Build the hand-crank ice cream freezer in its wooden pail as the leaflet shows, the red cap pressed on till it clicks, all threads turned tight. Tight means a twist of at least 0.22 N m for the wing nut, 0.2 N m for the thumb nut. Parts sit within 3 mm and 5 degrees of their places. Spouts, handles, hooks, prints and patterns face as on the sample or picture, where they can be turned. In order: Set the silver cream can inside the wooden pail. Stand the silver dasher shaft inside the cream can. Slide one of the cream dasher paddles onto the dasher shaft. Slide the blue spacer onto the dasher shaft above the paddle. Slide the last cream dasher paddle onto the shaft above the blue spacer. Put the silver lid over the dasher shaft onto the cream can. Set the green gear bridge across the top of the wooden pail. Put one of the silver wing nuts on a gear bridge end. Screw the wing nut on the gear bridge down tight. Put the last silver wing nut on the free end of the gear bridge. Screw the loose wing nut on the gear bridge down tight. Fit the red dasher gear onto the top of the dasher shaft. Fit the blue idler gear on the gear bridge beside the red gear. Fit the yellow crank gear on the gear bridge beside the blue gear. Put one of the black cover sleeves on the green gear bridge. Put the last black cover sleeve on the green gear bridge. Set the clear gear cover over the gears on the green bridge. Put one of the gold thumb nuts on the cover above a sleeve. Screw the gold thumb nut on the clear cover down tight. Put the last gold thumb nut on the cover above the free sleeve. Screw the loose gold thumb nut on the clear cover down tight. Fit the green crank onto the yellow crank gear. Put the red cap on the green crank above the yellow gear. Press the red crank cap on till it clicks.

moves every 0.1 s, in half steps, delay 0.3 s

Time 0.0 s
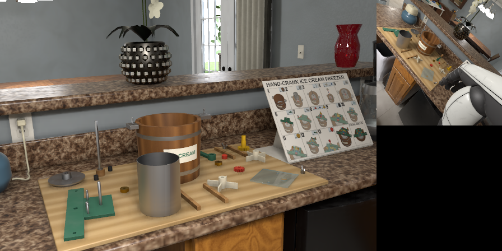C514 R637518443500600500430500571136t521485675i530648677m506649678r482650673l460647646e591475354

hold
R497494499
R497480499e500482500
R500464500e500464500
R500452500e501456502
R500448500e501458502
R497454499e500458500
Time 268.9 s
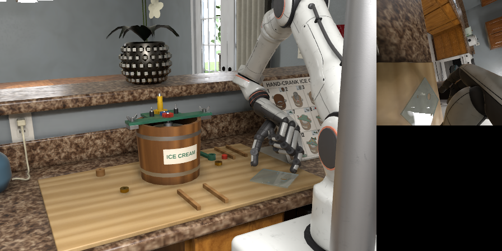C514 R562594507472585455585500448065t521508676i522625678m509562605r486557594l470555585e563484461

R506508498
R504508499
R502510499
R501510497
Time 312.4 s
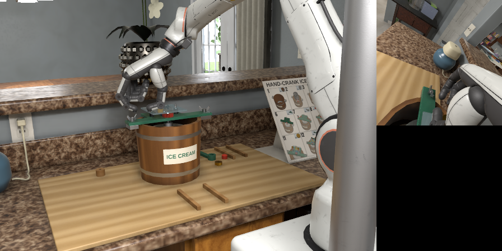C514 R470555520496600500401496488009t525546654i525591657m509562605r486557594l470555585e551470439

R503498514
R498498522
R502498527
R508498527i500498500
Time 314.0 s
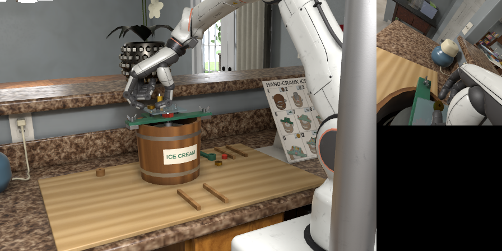C514 R470555523496600500401496488015t524539656i525591657m509562605r486557594l470555585e551472442

R482498481t500506498
R499498487
R530498506t499501500
R553498527t499498501
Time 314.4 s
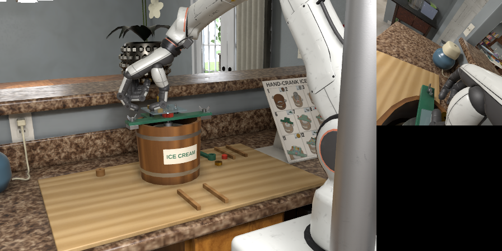C514 R466555519496600500401496488011t525544654i525591657m509562605r486557594l470555585e550471439

R546498530
R522498517
R503500514
R498498522
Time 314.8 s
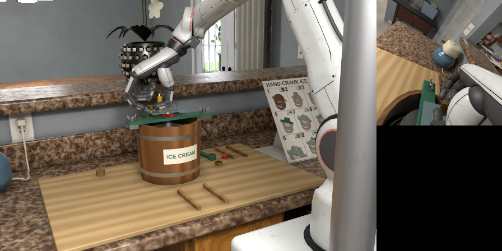C514 R474554523496600500401496488011t524543655i525591657m509562605r486557594l470555585e553471440

R502498527
R508498527
R505500519
R499498513i500498499
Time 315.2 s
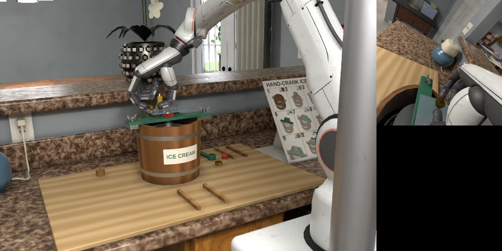C514 R473554527496600499401496488012t524543655i525592657m509562605r486557594l470555585e551473444

R496498506i500498499
hold
Ri500499500
Ri499500500
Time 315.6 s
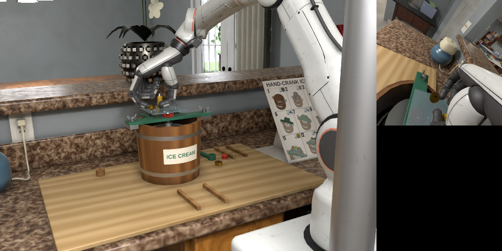C514 R473555530496600499401496488012t524543655i525591657m509562605r486557594l470555585e551475447

R499498498i499500500
R491498493i500500499
R484498487i500499500
R485498484i500499500
R492498486
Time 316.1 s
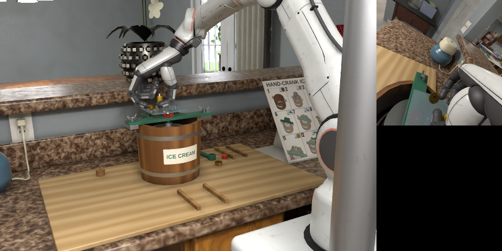C514 R472555530496600499401496488012t524543655i525591656m509562605r486557594l470555585e550475446

R501498480
R504498471
R500498466t502502499
R492498467
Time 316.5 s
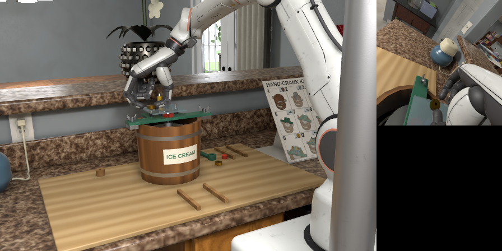C514 R470555526496600500401496488014t522541655i525591657m509562605r486557594l470555585e550474444

R480498471t503505499
R474498478t502506499
R483498483t501506498
R499498487t500504498
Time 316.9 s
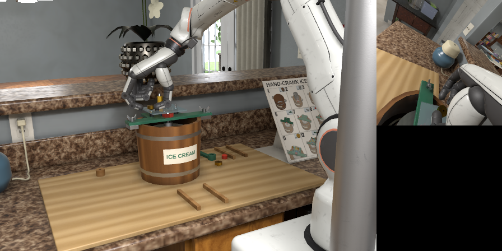C514 R468554520496600500401496488014t526540655i525590657m509562605r486557594l470555585e551471440

R530498506t499500500
R553498527t499498501
R548498529
R522498517t499498500
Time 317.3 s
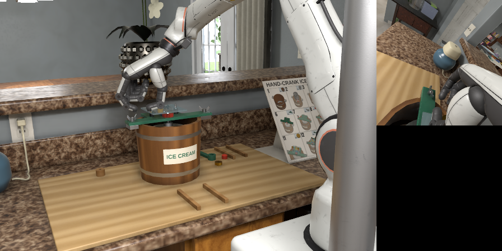C514 R468555519496600500401496488009t526545654i525590657m509562605r486557594l470555585e551470439

R501498515
R498500522
R502500527
R508498527502500499500
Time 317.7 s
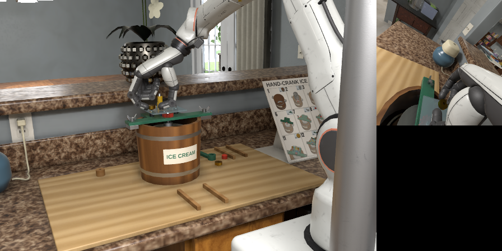C514 R474554524496600499401496488012t525543654i525591657m509562605r486557594l470555585e552472442

R505498519
R496498512
R487498499
R480498488
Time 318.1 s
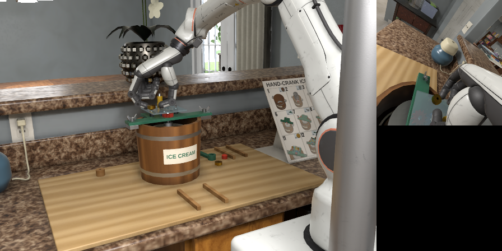C514 R474555530496600500401496488013t524542654i525591657m509562605r486557594l470555585e551474446

R483496485
R492498486
R501498480
R504498473t501501500
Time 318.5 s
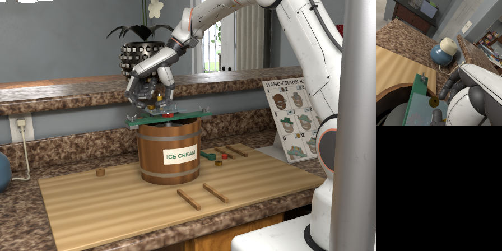C514 R470554528497600500401497488013t524542654i525591657m509562605r486557594l470555585e550475446

R500498466
R493498466t502504500
R480498471t502505499
R475498480t502506499
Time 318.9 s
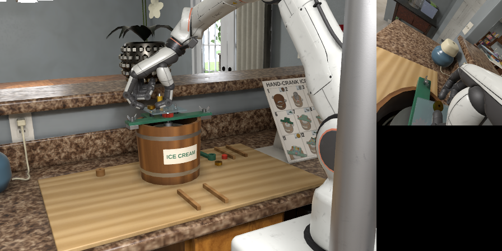C514 R471555524496600500401496488016t523539655i525591657m509562605r486557594l470555585e551472442

R481498484t501506498
R498498488
R529498504t499501499
R554498524t499498500
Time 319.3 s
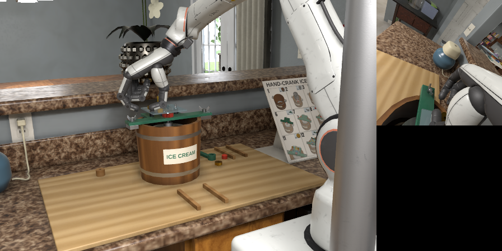C514 R466555519496600500401496488010t526545654i525591657m509562605r486557594l470555585e550471439

R546498530
R522498517t499498501
R504498516
R498498522
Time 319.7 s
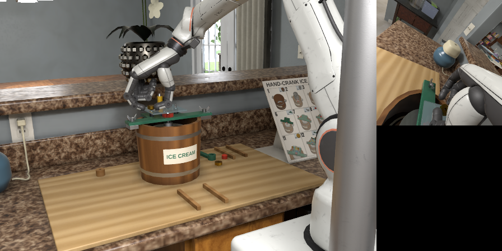C514 R474555523496600500401496488011t525544654i525591657m509562605r486557594l470555585e553471440

R502500527
R508500527
R505498519
R496498512i500498499
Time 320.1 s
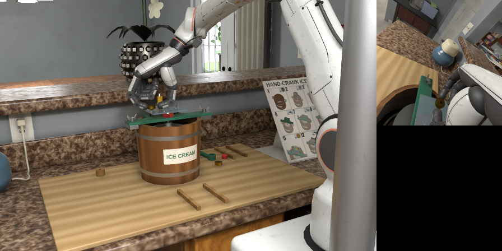C514 R473555527496600500401496488012t524543655i524592657m509562605r486557594l470555585e551473444

R487498499
R480498488
R483496485
R492498486
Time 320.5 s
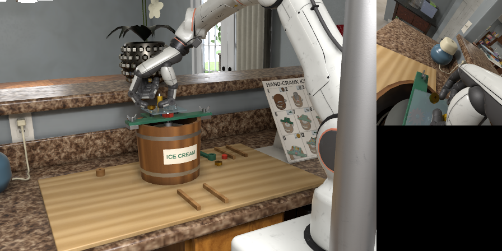C514 R472555529496600500401496488012t524543655i525590656m509562605r486557594l470555585e550475446

R501498480i500500501
R504498473i500500501
R500498466t502502499i500499500
R493498464i500500499
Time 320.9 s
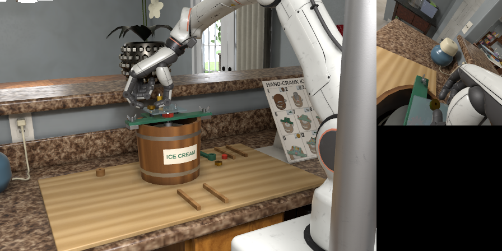C514 R470555526496600500401496488014t522541655i525591657m509562605r486557594l470555585e550474444

R480498471t503505498
R473498480
R481498484t501506498
R499498487
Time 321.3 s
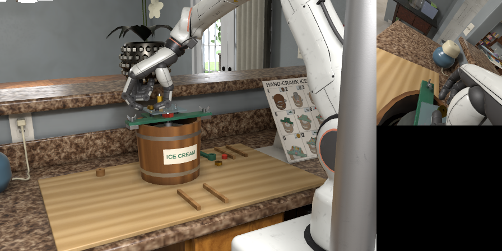C514 R468555520496600500401496488015t526540655i525591656m509562605r486557594l470555585e551471440

R529498504t499502500
R552498525t499498501
R546498530
R522498519t499498501
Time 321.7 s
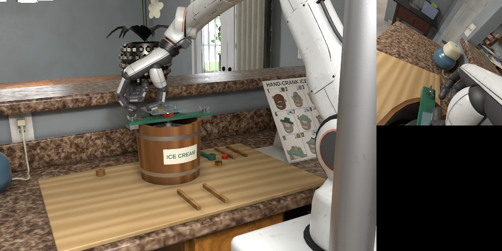C514 R468555519496600500401497488010t526545654i525591656m509562605r486557594l470555585e551470439

R504498516
R498498522i500499500
R501498525
R508498527i500498500
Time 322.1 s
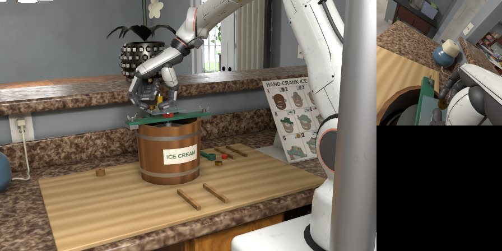C514 R474554524496600500401496488012t525543655i525592657m509562605r486557594l470555585e552472441

R505500519
R497498510i500497500
R494498502
Ri500500499
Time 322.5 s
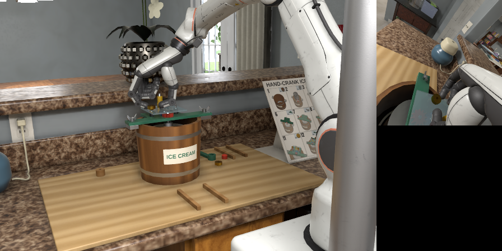C514 R474555530496600500401496488012t524543655i525591657m509562605r486557594l470555585e551475446

hold
hold
R491498493
R482498488
R484498487
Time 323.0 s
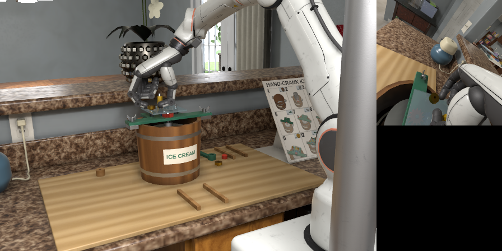C514 R473555530496600500401496488012t524543655i525590656m509562605r486557594l470555585e551475446

R492496486
R502498478
R506498470498500501500t501501499
R500498466
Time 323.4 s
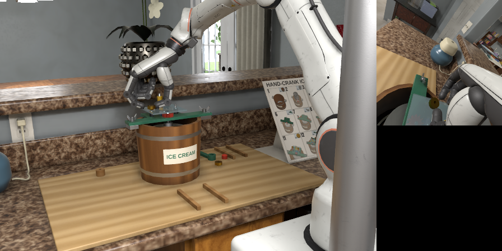C514 R470555528497600500401497488013t524542655i525591656m509562605r486557594l470555585e550475445

R490498468t503503499
R478498472
R474498478t502506498
R483498483
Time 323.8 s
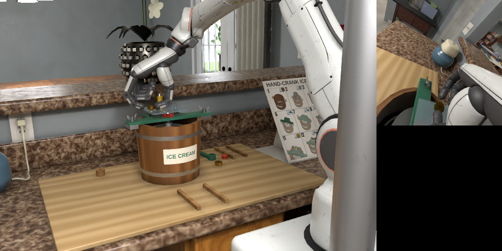C514 R470555523496600500401496488016t523539655i525591656m509562605r486557594l470555585e551472441

R500498489t500505498
R533498507t499501500
R555498526t499499501
R545498528t499498501
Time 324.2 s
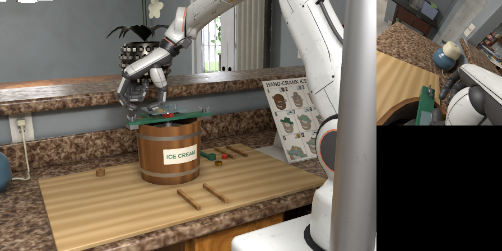C514 R466554519496600500401496488011t526544654i525591656m509562605r486557594l470555585e550471439

R520498518t499498501
R502500516
R498500522i500499500
R504500526
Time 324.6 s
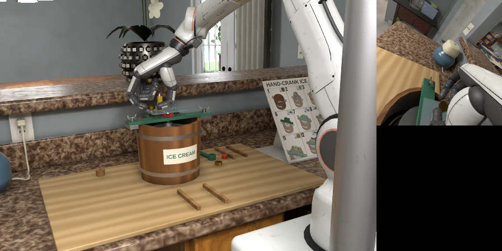C514 R474554523496600499401496488011t525544654i525591656m509562605r486557594l470555585e553471441

R508498527
R503498520i500498500
R495498510i500497500
R484498498
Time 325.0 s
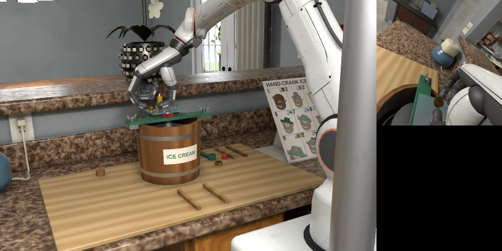C514 R474555528496600499401496488013t524543655i525592657m509562605r486557594l470555585e551474445

R480496488i500499500
R485498484
R492498484i500500499
R501498480
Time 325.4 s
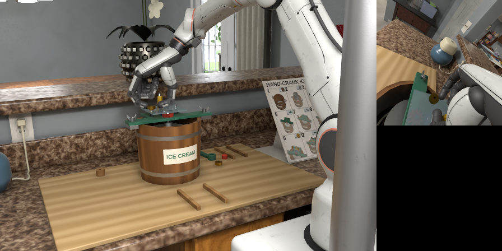C514 R471555529496600499401496488012t524543655i525590657m509562605r486557594l470555585e550475446

R506498472
R500498466t502502499
R491498465t503503499
R478498472t503505498
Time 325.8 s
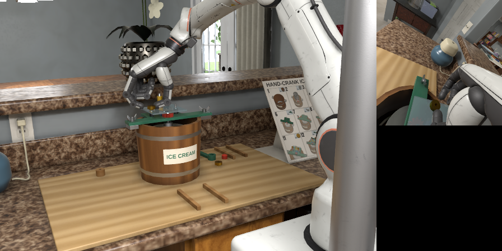C514 R471555525496600499401496488014t522540656i525590656m509562605r486557594l470555585e551473443

R473498480
R483498483t500506498
R502498489
R533498507t499501500
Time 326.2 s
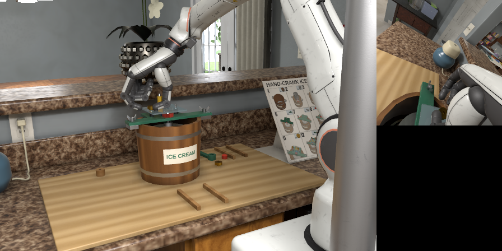C514 R468554520496600499401496488014t526541655i525590656m509562605r486557594l470555585e550471440

R553498527t499498501
R545498528
R520498518
R501498515
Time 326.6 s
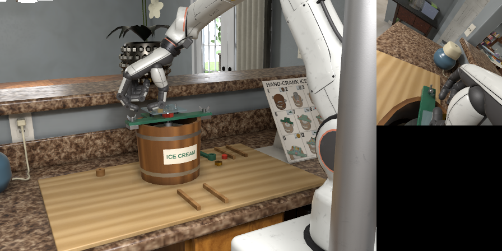C514 R472554521496600500401496488010t525545654i525590656m509562605r486557594l470555585e552471440

R498500522i500499500
R504500526
R508498527
R503498520
